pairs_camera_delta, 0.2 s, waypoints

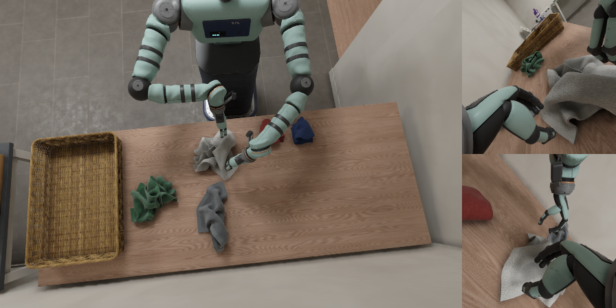R -36 -116 1153, 2 23 97, 12 97 -23, 39, tips 13 13 104, 18 65 105, 3 65 105. L 18 42 1119, -2 21 98, 88 -46 11, 38, tips 13 -14 105, 18 -65 106, 3 -64 105. Base. Camera 1186, -1 -20 -98

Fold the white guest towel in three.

R: position x=+1 y=+3 z=+21 rotation rx=+0.6 ry=+0.2 rz=+1.1 grip=-1 thumb thumb_x=+0 thumb_y=+0 thumb_z=+0 index index_x=+0 index_y=+0 index_z=+0 | L: position x=-4 y=+6 z=+22 rotation rx=-0.1 ry=+0.2 rz=-0.2 grip=-1 thumb thumb_x=+0 thumb_y=+0 thumb_z=+0 index index_x=+0 index_y=+0 index_z=+0 middle middle_x=+0 middle_y=+0 middle_z=+0 | base forward=+0 left=+0 turn_left=+0.0
